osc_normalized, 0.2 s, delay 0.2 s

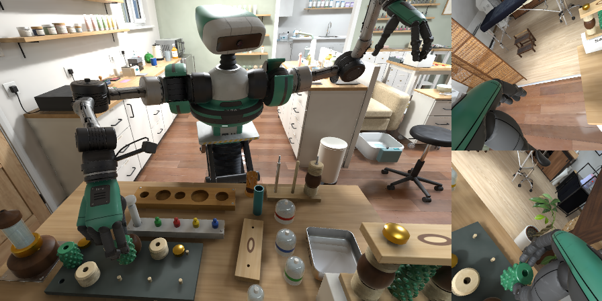R 610 -334 128, 1 -2 -100, 99 13 0, 32, tips 15 22 124, 24 69 125, 7 70 125, -10 41 59, -21 40 53. L 342 447 431, 0 0 -100, -95 -30 0, 96, tips 15 12 123, 21 -106 124, 4 -106 125, -13 -107 122, -28 -104 102. Base. Camera 949 -157 530, -85 13 -51, 17 99 -2

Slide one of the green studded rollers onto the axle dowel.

[-0.117, 0.257, 0.078, -0.003, -0.004, 0.016, 0.69, 0.000, 0.026, -0.005, -0.001, -0.024, -0.007, 0.000, -0.012, 0.002, 0.000, -0.002, 0.006, 0.000, 0.000, 0.000, 0.000, 0.000, 0.000, 0.000, 0.000, 0.000, -1.00, 0.000, 0.000, 0.000, 0.000, 0.000, 0.000, 0.000, 0.000, 0.000, 0.000, 0.000, 0.000, 0.000, 0.000, 0.000, 0.000, 0.000, 0.000]
